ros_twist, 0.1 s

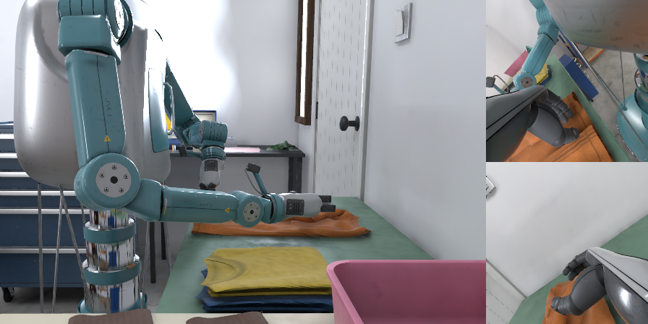R 503 -56 861, 39 91 -15, 92 -39 -1, 46, tips 15 16 124, 21 77 125, 4 77 125. L 247 8 812, 0 1 -100, -6 100 1, 21, tips 15 -29 124, 21 -65 125, 4 -65 125. Base. Camera 304 -1015 1097, 3 99 -15, 100 -3 1

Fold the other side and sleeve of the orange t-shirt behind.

right_twist: {linear: {x: 0.000, y: -0.003, z: 0.001}, angular: {x: 0.00, y: 0.00, z: 0.00}}
right_gripper: {position: 0.046}
right_thumb: {thumb_x: 0.000, thumb_y: 0.000, thumb_z: 0.000}
right_index: {index_x: 0.000, index_y: 0.000, index_z: 0.000}
right_middle: {middle_x: 0.000, middle_y: 0.000, middle_z: 0.000}
left_twist: {linear: {x: 0.001, y: -0.008, z: 0.000}, angular: {x: -0.05, y: 0.01, z: -0.04}}
left_gripper: {position: 0.021}
left_thumb: {thumb_x: 0.000, thumb_y: 0.000, thumb_z: 0.000}
left_index: {index_x: 0.000, index_y: 0.000, index_z: 0.000}
left_middle: {middle_x: 0.000, middle_y: 0.000, middle_z: 0.000}
cmd_vel: {linear: {x: 0.000, y: 0.000}, angular: {z: 0.00}}
